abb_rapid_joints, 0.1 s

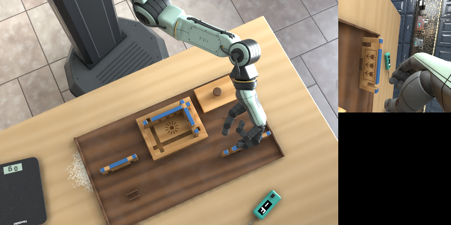R joints -7 27 86 -41 -72 -22, 755 -87 140, 5 -78 -63, 99 12 -7, 36, tips 19 29 149, 31 84 151, 8 84 150, -14 49 79. Torso joints 748. Base. Camera 783 -400 1315, -18 19 -96, 72 69 0
MoveAbsJ [-6.7,27.2,86.0,-40.6,-72.1,-21.9], vmax, fine, tool0;
g_MoveTo 36.1;
Set_thumb [19.0,28.7,148.9];
Set_index [31.0,84.2,150.5];
Set_middle [7.8,83.7,150.1];
Set_ring [-13.8,48.6,79.3];
Set_torso [748.0];
Set_base [0.0,0.0,0.0];

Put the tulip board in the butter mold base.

MoveAbsJ [-8.8,34.2,74.0,-47.1,-76.1,-7.4], vmax, fine, tool0;
g_MoveTo 36.5;
Set_thumb [19.1,28.7,148.9];
Set_middle [7.8,84.2,150.1];
Set_ring [-13.8,48.5,79.1];
Set_base [0.2,0.0,0.0];
